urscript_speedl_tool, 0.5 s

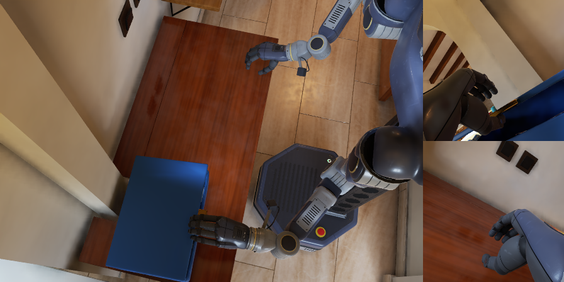R 178 1141 739, -43 90 -6, -87 -40 28, 35, tips 15 22 124, 21 71 125, 4 72 125, -13 72 122, -28 74 109. L -14 1030 170, -85 50 16, 49 86 -9, 40, tips 15 -20 124, 21 -74 125, 4 -74 125, -12 -75 122, -28 -77 110. Base. Camera 1233, 2 93 37, 100 -2 0

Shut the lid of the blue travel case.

speedl(in_tool([0.000, 0.000, 0.000, 0.00, 0.00, 0.00]), a=5) # right
rq_move(163) # right
set_thumb([0.000, 0.000, 0.000]) # right
set_index([0.000, 0.000, 0.000]) # right
set_middle([0.000, 0.000, 0.000]) # right
set_ring([0.000, 0.000, 0.000]) # right
set_little([0.000, 0.000, 0.000]) # right
speedl(in_tool([0.000, 0.044, 0.019, 0.00, 0.00, 0.00]), a=5) # left
rq_move(150) # left
set_thumb([0.002, 0.001, 0.000]) # left
set_index([0.000, 0.000, 0.000]) # left
set_middle([0.000, 0.000, 0.000]) # left
set_ring([0.000, 0.000, 0.000]) # left
set_little([0.000, 0.000, 0.000]) # left
set_base([0.000, 0.000, 0.000])
